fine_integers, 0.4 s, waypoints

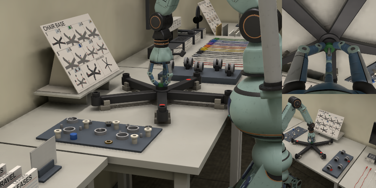R 376 -112 86, 0 -1 -100, 1 100 -1, 25, tips 0 -20 146, 18 10 146, -18 10 147. Base. Camera -206 1663 582, 34 -90 -28, -94 -35 -2
37628,-11211,8649,143,31375,-232,2458,0,-1968,14639,1800,985,14643,-1807,1003,14654,0,0,0

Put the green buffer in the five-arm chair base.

37623,-11212,8592,142,31365,-237,3822,0,-2687,14650,2317,1329,14645,-2327,1348,14658,-28,-21,0
